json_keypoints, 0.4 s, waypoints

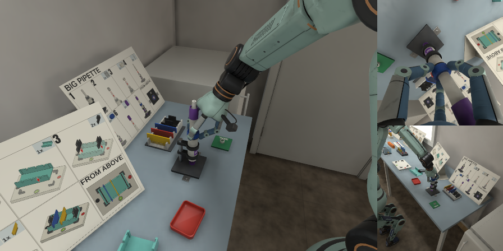R 369 -269 150, 44 13 -89, 85 25 46, 33, tips 0 -22 145, 23 12 146, -22 13 146. Camera 246 235 574, 22 -77 -61, -96 -28 1
{"arm": {"points": [316.1, -284.7, 256.7, 346.5, -275.5, 138.0, 391.5, -262.2, 162.4], "thumb": [0.0, -22.2, 145.2], "index": [22.6, 11.5, 145.6], "middle": [-22.4, 12.5, 145.9]}}

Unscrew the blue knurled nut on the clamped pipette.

{"arm": {"points": [352.1, -325.2, 258.2, 366.2, -288.9, 143.2, 378.7, -257.4, 161.0], "thumb": [0.0, -4.8, 137.1], "index": [-5.2, -0.7, 129.6], "middle": [5.4, 2.6, 131.7]}}
